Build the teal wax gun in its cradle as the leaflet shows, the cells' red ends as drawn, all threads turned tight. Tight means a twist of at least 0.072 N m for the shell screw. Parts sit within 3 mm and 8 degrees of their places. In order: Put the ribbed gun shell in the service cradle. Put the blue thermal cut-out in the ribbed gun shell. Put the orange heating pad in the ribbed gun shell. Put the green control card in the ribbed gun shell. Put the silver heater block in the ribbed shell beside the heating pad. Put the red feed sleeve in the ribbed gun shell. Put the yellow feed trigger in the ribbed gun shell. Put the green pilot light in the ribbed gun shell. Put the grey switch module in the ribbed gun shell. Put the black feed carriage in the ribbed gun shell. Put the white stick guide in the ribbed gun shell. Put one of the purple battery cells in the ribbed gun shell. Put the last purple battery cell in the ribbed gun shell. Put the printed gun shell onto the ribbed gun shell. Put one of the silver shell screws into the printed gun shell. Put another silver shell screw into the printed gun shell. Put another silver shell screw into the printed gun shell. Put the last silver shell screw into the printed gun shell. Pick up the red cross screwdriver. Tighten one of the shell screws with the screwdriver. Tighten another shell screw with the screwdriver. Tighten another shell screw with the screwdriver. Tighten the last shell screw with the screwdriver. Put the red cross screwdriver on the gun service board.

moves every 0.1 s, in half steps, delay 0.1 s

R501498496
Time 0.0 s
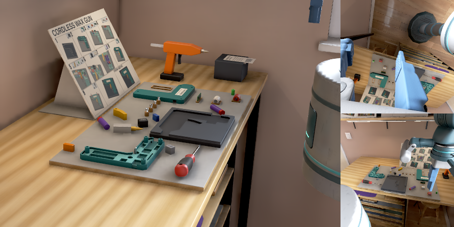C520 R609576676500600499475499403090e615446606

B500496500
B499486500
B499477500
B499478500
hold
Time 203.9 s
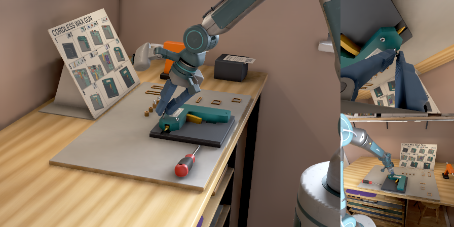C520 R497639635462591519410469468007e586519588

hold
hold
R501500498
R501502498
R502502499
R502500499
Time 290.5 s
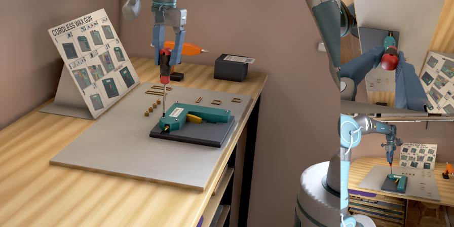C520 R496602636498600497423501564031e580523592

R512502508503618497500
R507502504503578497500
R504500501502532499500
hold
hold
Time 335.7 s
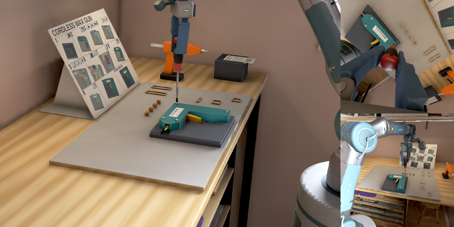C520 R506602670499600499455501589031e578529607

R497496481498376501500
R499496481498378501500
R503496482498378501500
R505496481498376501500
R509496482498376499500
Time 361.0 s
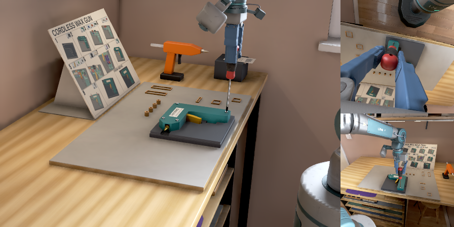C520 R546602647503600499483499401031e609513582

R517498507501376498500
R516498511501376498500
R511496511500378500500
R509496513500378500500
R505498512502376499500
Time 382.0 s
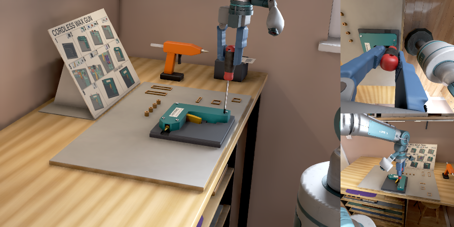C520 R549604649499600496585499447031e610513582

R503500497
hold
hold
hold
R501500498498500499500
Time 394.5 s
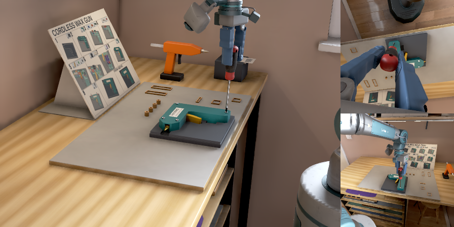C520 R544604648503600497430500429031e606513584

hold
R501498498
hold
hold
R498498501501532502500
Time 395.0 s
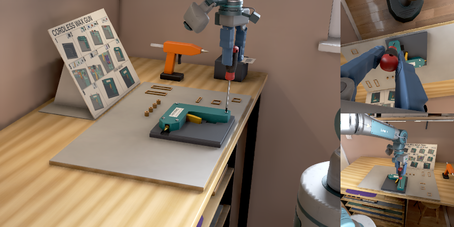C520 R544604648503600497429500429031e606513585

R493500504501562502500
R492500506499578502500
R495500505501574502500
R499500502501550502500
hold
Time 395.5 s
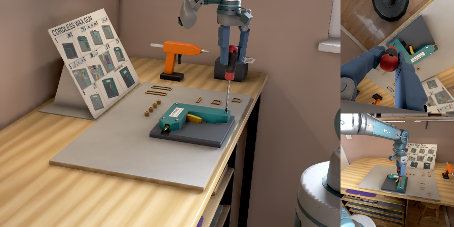C520 R543604650502600496403501475031e605514586

hold
R501500498
hold
R500500500501518502500
R500500506501548502500
R500500508501572502500
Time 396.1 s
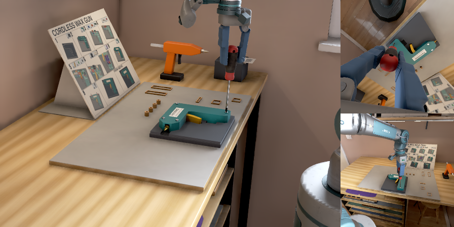C520 R542604650502600496401501484031e605514586

R500500508501580502500
R501500504502566501500
R501500502502536501500
hold
R502500499501504502500
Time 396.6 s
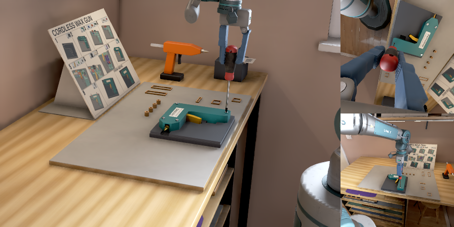C520 R542604652500600496405501531031e605514587

hold
hold
R503500503502534501500
R504500507502564501500
R506500510502582501500
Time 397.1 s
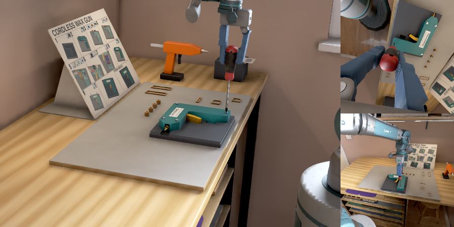C520 R542604652499600496410501544031e605514587

R506500508502578501500
R505500504502554501500
hold
hold
hold
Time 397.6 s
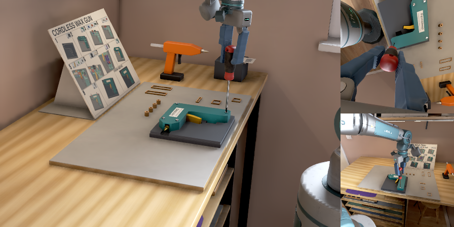C520 R543604653498600497436501576031e606514587

R501500498502494501500
R501500496502486501500
R501496496502486501500
R503492497
R502484499
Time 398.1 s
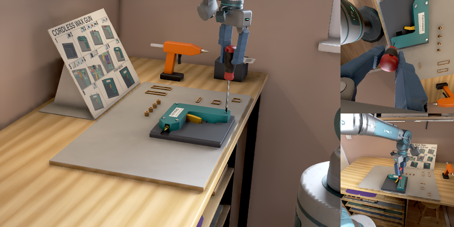C520 R543604653498600497430501572031e606514587

R500480494502498501500
R489482466509492498500
R475490433519486493500
R463500402528482489500
R456510390530478488500
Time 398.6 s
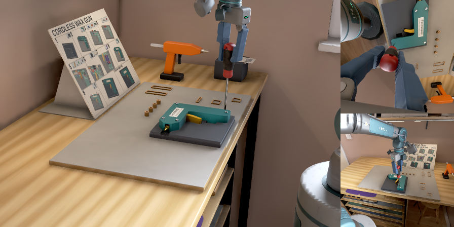C520 R539601645501600506426497567031e609512579

R453516385528476487500
R453520385527478485500
R453524385528478483500
R455528384528478483500
R455530386528478481500
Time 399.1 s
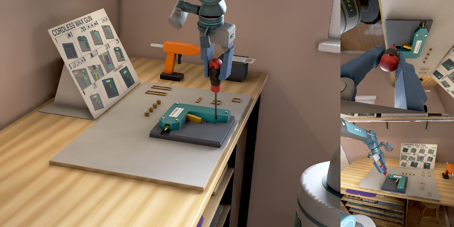C520 R527606617511593534413492549031e606512572

R456532388526480480500
R457536395524482480500
R462536404522484481500
R470538421519488483500
R477538442514490487500
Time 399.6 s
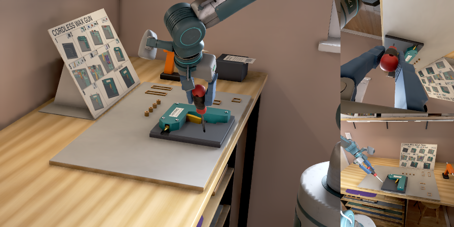C520 R515616588518579559405498531031e586518564

R488538468
R497534489501498498500
R503522497496500501500
R500514492493500502500
R497512482486500504500
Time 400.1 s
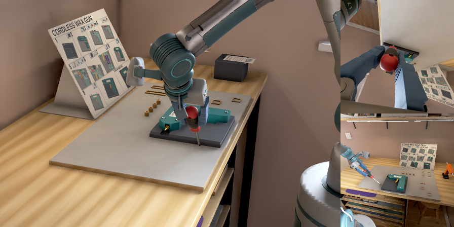C520 R513623583519577560404501529031e580520560

R493522473480500505500
R491532466471500508500
R491536464466502509500
R491538464464500511500
R493540467464500511500
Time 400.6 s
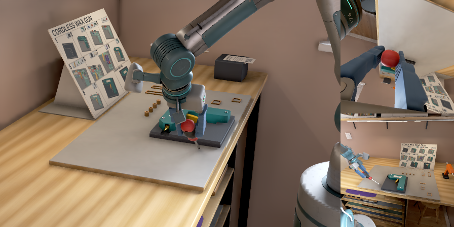C520 R511631575514589543404501529031e580520562

R492542469466500511500
R493544471466500511500
R495544474466500511500
R496544478466500511500
R497538482468500512500
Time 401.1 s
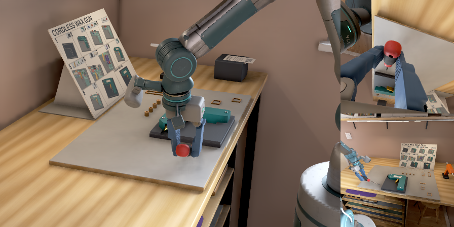C520 R509641568507598521404501529032e580520565

R497536487470500510500
R499530489477500508500
R500524494482500505500
R501514496486500504500
R502504499493500502510
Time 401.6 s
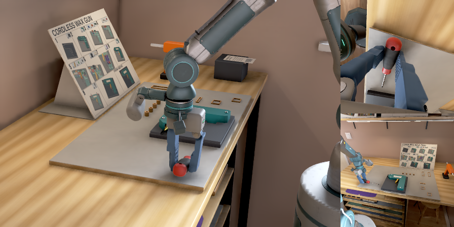C520 R508649566502600502404501529031e578521567

hold
hold
R502498501
hold
hold
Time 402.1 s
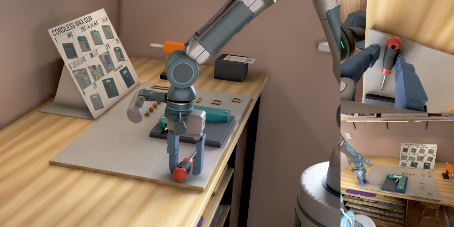C520 R508650565501600501404501529042e578521568

hold
hold
R503498503
R503498505
hold
hold
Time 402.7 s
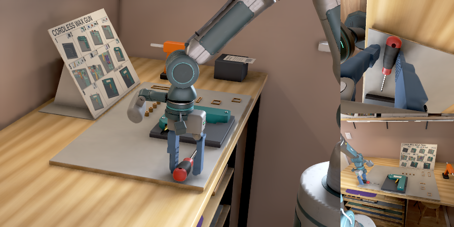C520 R508650566501600500404501529042e578521568

hold
R502488501
R502476501
R502460501
R504448499
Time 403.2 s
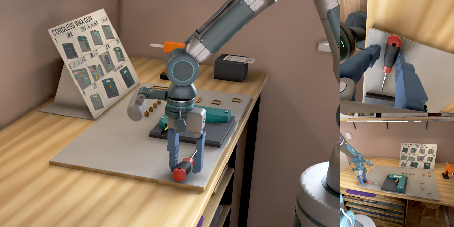C520 R508647566501600500404501529042e581520568

R504428499
R504414501
R502408501
R502414501
R502432501
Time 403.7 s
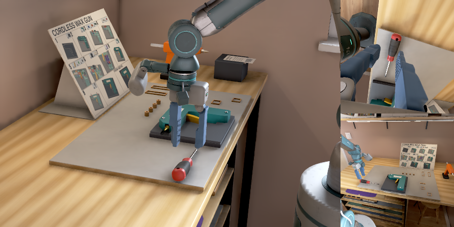C520 R508628566501600500404501529042e592515568

R502452501
R504474501
hold
hold
hold
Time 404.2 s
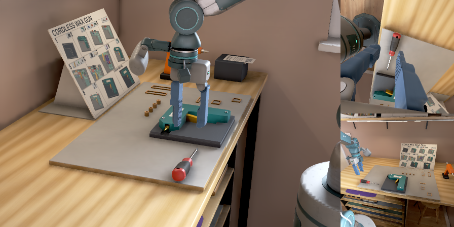C520 R508620566501600500404501529042e594515568

hold
hold
hold
hold
hold
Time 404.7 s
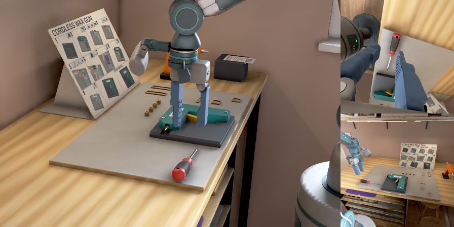C520 R508620566501600500404501529042e594515568

hold
hold
hold
hold
hold
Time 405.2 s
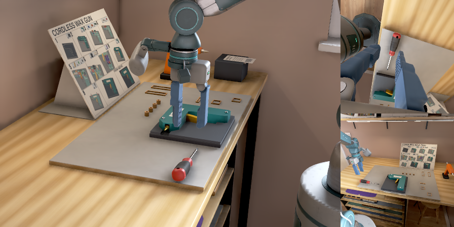C520 R508620566501600500404501529042e594515568

done
